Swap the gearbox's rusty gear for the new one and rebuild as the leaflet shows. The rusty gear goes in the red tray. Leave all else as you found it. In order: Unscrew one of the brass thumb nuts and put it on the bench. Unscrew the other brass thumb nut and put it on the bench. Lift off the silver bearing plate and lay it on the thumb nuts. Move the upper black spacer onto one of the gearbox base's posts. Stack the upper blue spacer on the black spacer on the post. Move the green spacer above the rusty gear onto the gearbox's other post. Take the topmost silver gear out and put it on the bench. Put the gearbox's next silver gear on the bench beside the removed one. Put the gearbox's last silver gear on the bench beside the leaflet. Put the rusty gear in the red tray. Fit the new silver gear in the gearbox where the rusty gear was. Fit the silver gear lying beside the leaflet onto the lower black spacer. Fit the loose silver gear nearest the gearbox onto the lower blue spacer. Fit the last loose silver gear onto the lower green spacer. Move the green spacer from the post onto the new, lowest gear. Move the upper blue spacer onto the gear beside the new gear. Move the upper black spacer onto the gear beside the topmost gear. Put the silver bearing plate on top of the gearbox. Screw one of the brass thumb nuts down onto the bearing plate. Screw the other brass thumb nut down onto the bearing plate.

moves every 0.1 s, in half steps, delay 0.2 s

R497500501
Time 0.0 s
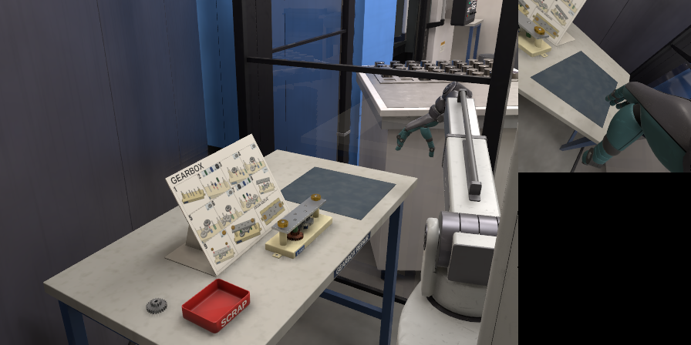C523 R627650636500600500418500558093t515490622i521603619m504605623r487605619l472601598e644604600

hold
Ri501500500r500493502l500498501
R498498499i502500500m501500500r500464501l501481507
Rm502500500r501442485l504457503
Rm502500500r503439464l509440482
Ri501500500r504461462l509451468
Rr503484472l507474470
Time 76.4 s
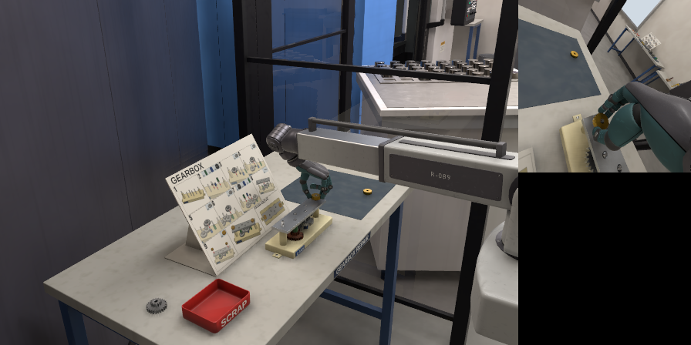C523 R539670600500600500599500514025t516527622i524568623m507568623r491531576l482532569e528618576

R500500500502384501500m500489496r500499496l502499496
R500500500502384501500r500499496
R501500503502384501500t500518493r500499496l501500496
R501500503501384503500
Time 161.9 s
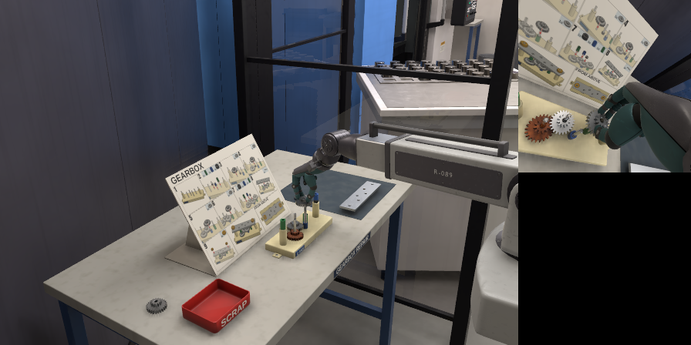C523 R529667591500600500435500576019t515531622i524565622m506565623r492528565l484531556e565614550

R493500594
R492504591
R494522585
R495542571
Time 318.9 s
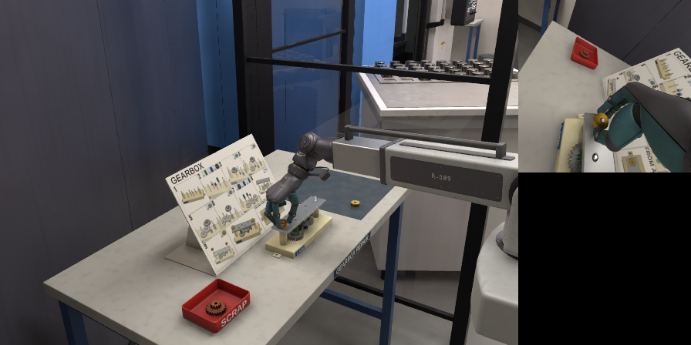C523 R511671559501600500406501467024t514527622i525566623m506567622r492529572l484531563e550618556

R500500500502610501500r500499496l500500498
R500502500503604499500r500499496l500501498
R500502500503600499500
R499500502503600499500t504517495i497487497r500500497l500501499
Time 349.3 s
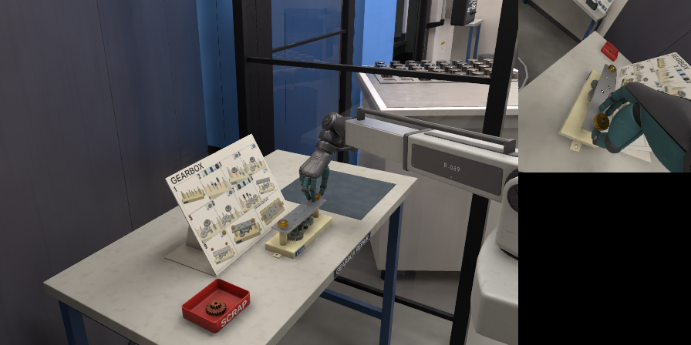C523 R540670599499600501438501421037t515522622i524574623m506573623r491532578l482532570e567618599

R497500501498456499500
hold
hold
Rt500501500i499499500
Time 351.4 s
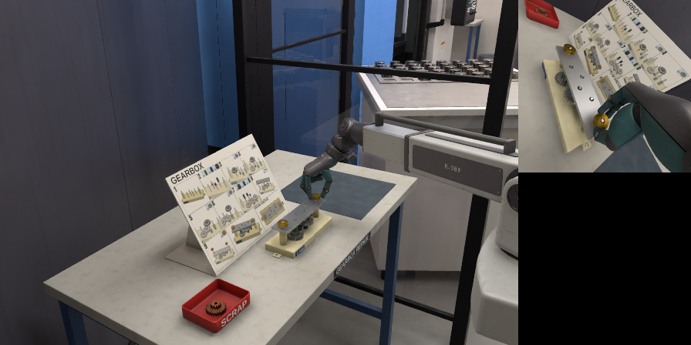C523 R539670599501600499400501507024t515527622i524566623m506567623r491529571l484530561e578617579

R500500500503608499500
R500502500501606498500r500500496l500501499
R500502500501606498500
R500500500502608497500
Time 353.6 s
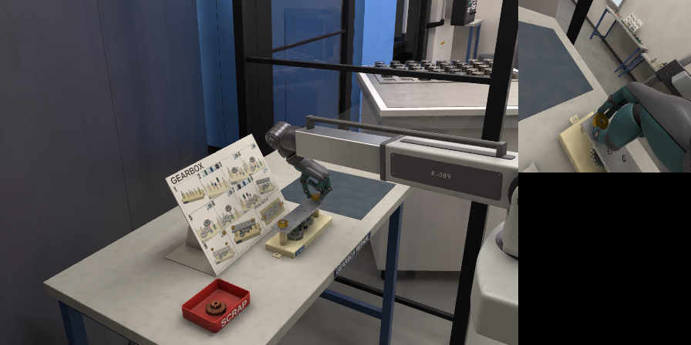C523 R540670600500600500598500482025t516526622i524566623m506566623r492529565l483531557e527618582

R500500500500480500500m500501500
R500500500500458500500t499499500i500501500m500502500
R500502500500430500500t499495500i500505500m500505500r500501501l500500502
R500502500500404500500t499495499i500506500m500505500r499501505l499500506
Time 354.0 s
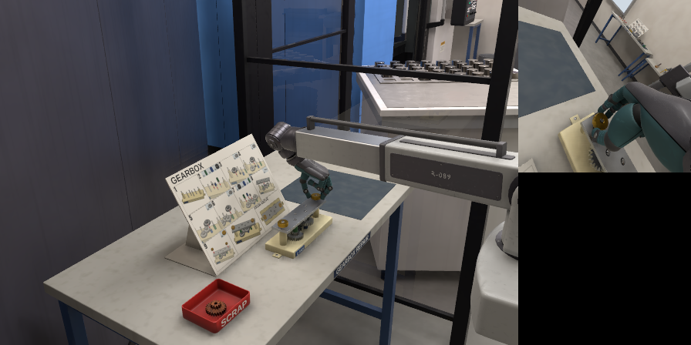C523 R540670600500600500600500493029t516524622i524568623m506568623r492528565l483531556e528618580

R500500500502388501500t499497499r499501506l499501510
R500498500502384501500t499500500r499502509l499501507
R500498500502382501500t500501500l500500503
R500500500502382501500m501500500r500502504l500501502
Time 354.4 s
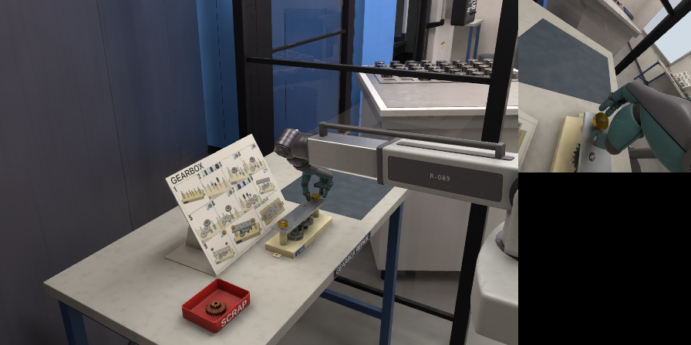C523 R540671600500600499581500559038t515520622i524574623m506573623r492529571l482531563e534618565

R500500500502382501500t500501500i500499500r500501503l500501506
R500498500501382503500
R499498502501386503500
R501498503502392504500
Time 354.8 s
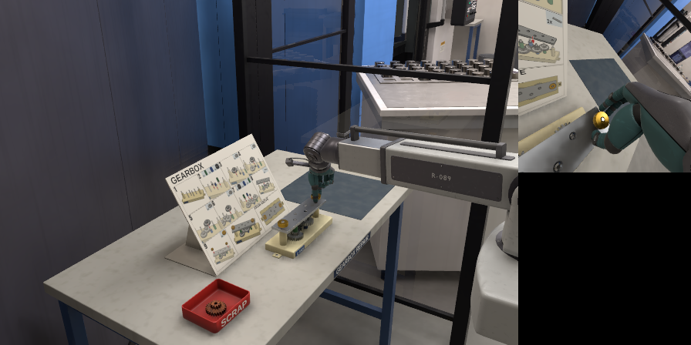C523 R539671599501600499508501600037t515521622i524574623m507573623r491531577l482532568e553618553

R501498503502394504500
R501498503501394503500
R500498504500392504500
R500498504498388503500
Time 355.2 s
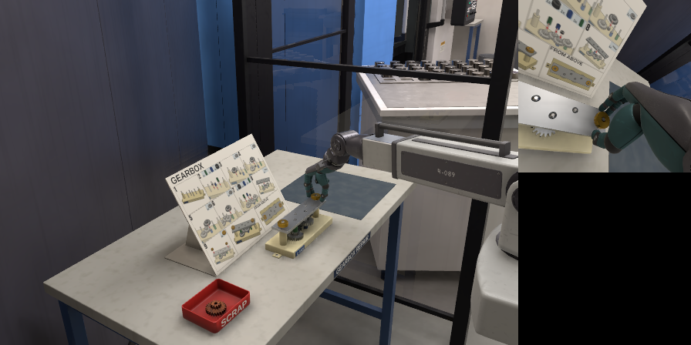C523 R540671599502600500434501576037t515522622i524573623m507573623r491531578l482532570e571617558

R500498504498384503500
R498498503498382503500
R498498503498382503500
R498498503497382501500
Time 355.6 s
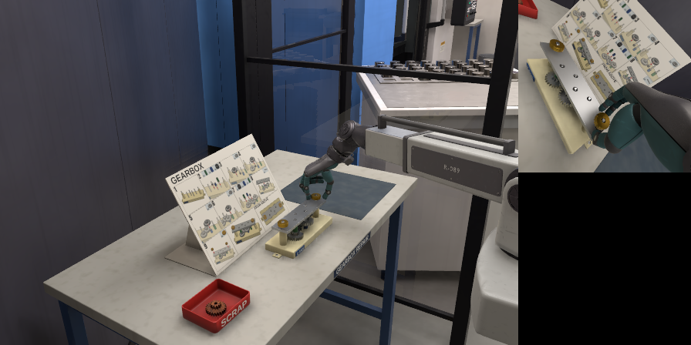C523 R540671599501600501400501504037t515522622i524573623m507573623r491531578l482532570e578617576

R501500503498382499500
R499500502498382499500
R499498502497392501500
R498498503497418498500
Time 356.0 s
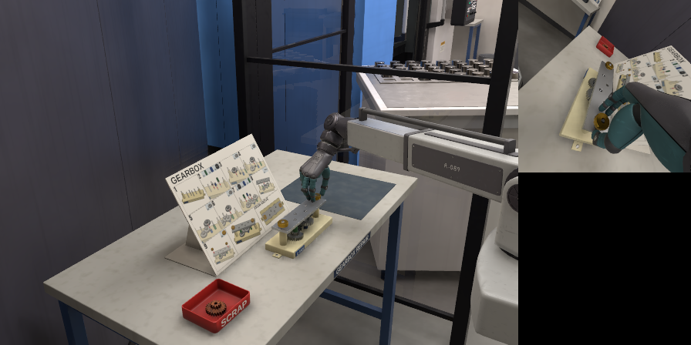C523 R540671599500600502432501427037t515522622i524573623m507573623r491531578l482532570e569618597

R497500501497444498500
R497500501498472499500
hold
hold
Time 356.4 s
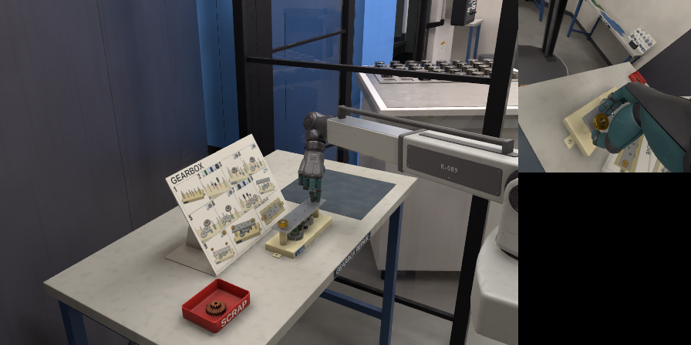C523 R540671599499600500480500402037t515522622i524573623m507573623r491531578l482532570e554618605

Ri500498500m500499500
R500500500500502500500t500504500i500494500m500496500
R500500500500504500500t500505500i500493500m500495500
R500500500500506500500t500505500i500493500m500495500
Rt500504500i500493499m500495500
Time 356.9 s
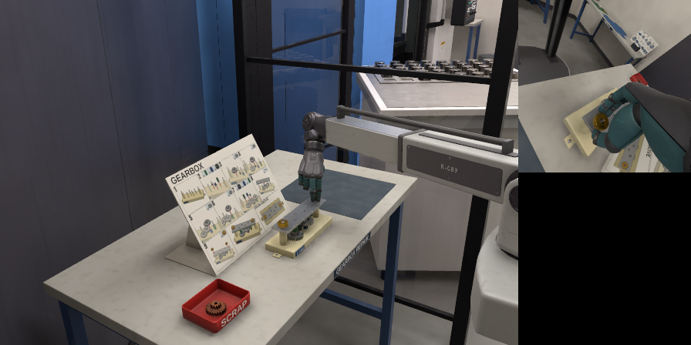C523 R540671599499600500480500402032t515523622i524569623m507571623r491531578l482532570e553618606

R499500502500508500500t500499500i499498500m500495500
R499500502501528498500t500504499i499496499m500498499
R499500502500552500500t501512497i498493499m499495498r500499497l501500498
R499500502500580500500t502518494i498489497m499492496r500499496l502499496
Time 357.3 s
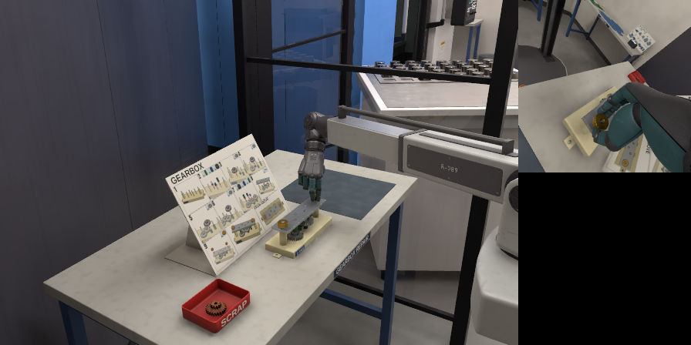C523 R540670599500600500473500404027t515524622i524566623m507567624r491531578l482532570e554618606

R500500500500602500500t502519494i498488498m499491497r500499496
R500500500500614500500i498487497m500490496r500499496l502499496
R500500500502616501500r500499496l501499496
R500500500502616501500r500499496l501499496
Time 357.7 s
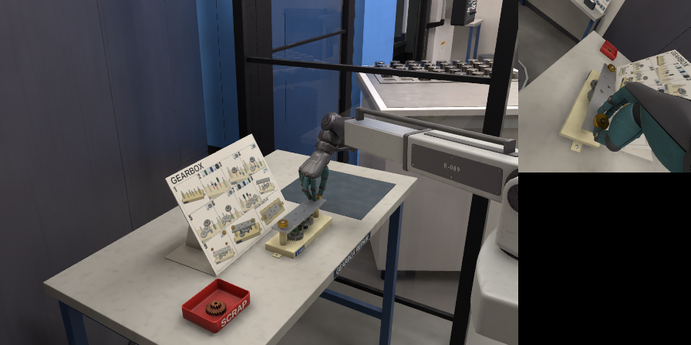C523 R540671599501600500422501437024t514527622i524566623m506567623r492530575l483531566e567618599

R502500501502618501500r500499496l501499496
R502500501502616501500t503519494r500499496l501500497
R502502501503614499500t503518494r500499496
R502502501503612499500r500499496l500501498
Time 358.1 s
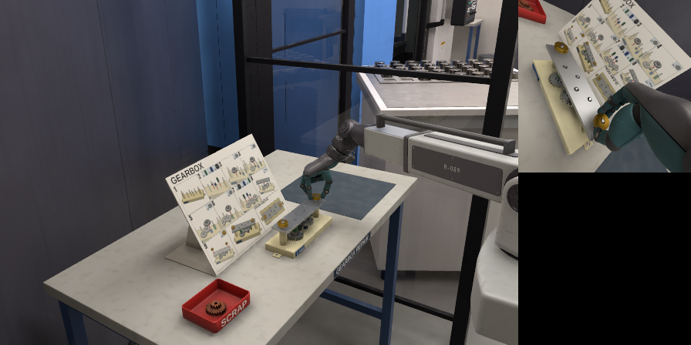C523 R539671599501600499402501518024t514527622i524565623m507567623r492529571l484530561e577618579

R500500500503608499500
R500502500501606498500r500500496l500501498
R500502500502604497500
R501502498502608497500
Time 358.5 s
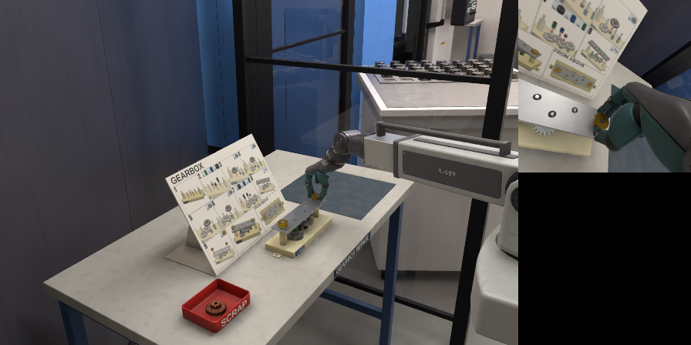C523 R539671599499600499445501584024t515527622i524566623m507567623r492528567l483531558e573617560

R503502499502612497500
R502500501500616496500i498486497r500501497
R500500500500616496500
R500500500499618497500
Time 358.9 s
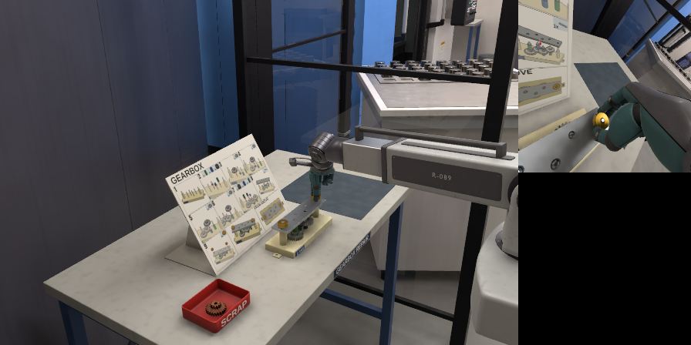C523 R539671600499600500521501598024t516527622i524566623m507567623r492528565l483531557e556617553

R500500500499616497500
R500500500498616496500
R498500499497616498500
R498500499497598498500
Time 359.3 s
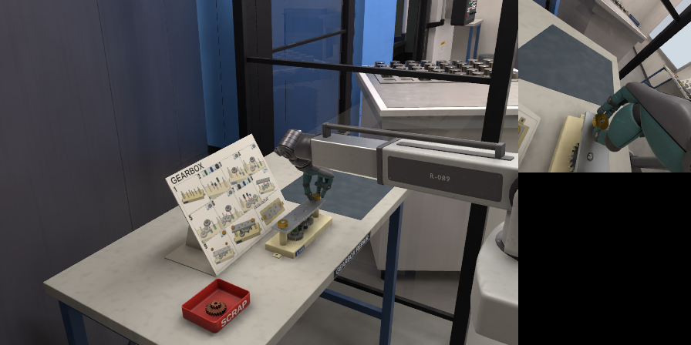C523 R540671600499600501588500548024t515526622i525565623m507566622r492529564l483531556e536618563

R500500500498572499500
R500500500498542499500
R498500499498516499500
hold
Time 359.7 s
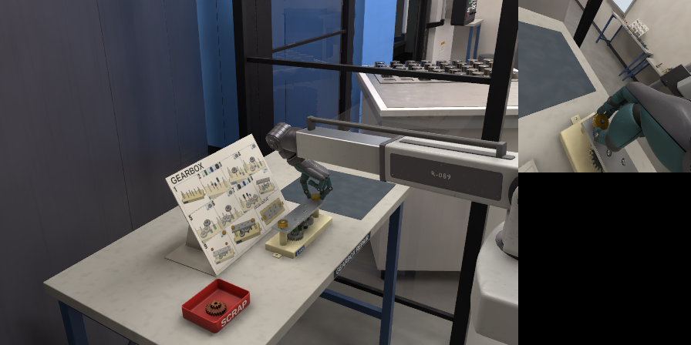C523 R540671600500600501599500485024t515526622i525564623m507566622r492529564l483531556e528618580

hold
Rt502514496i498492498m499494498r500500499
R498500499499496502500t501504499i499498499m500498499
R500500500499494502500t500499500i500501500m500501500r499500500
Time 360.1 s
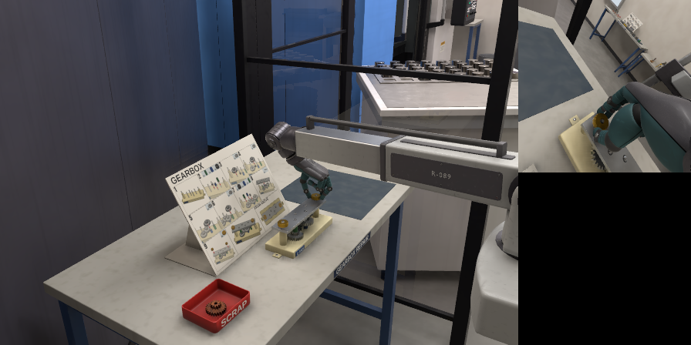C523 R540671600501600500598500482024t515526622i525564623m507566622r492529564l483531556e527618582

R500500500500490500500r499500500
R500500500500472500500t499499500m500501500r500500499
R500500500500448500500t499499500i499500500r500500499
R500500500500418500500t499497500i500502500m500503500
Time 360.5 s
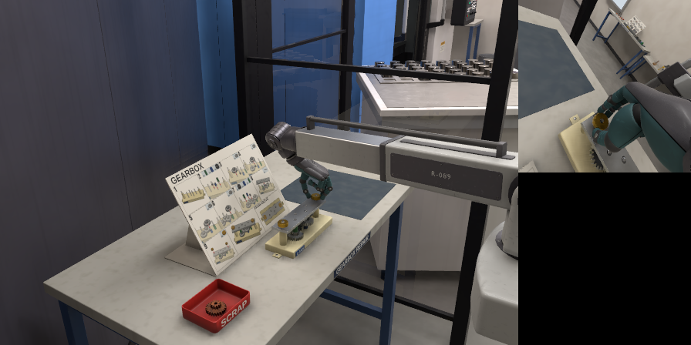C523 R540671600500600500599500487028t515525622i525567623m507568623r492529565l483531556e528618581

R500500500502396501500t499494500i500507500m500506500r500500503l500500502
R500500500502386501500t500496500i499509499m500505500l500500508
R500500500502382501500t500499500i499505499r499501509l500500506
R500500500502382501500t501502500i499501500l500501509
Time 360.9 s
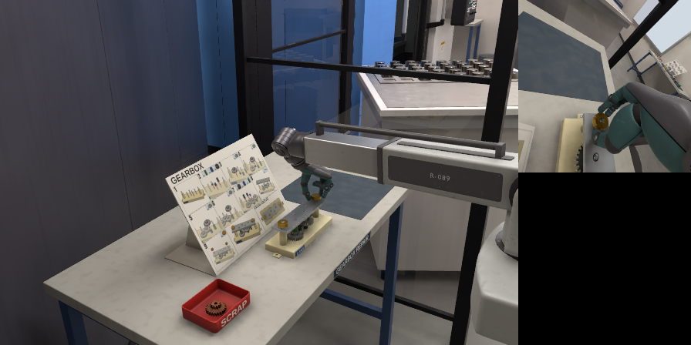C523 R540671600500600499588501548036t514520622i525571623m507572623r492529566l483531558e532618568

R500498500502382501500l500501505
R500498500502382501500i500499500r500501503l499501504
R500498500502384504500i500499500r500501503l500501502
R501498503502388504500l500501502
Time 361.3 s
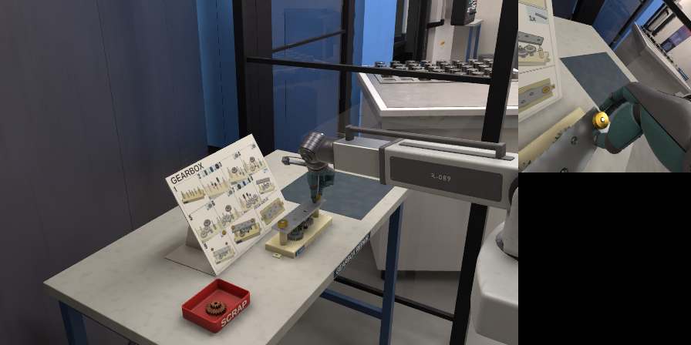C523 R540671599501600498521501598038t515521622i524574623m507574623r491530575l482532566e550618554

R501498503502392504500r500501502l500500504
R501498503501394503500l500500503
R500498504501394503500
R500498504500390504500
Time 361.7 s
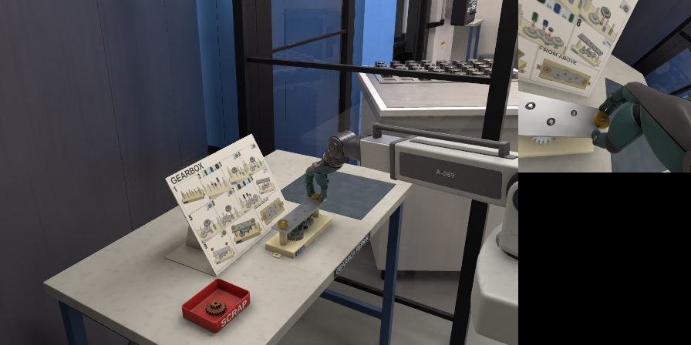C523 R540671599501600500443501582037t515522622i524574623m507574623r491531578l482532569e569617556

R500498504498386503500
R500498504498384503500
R498498503499384502500
R498498503499382502500
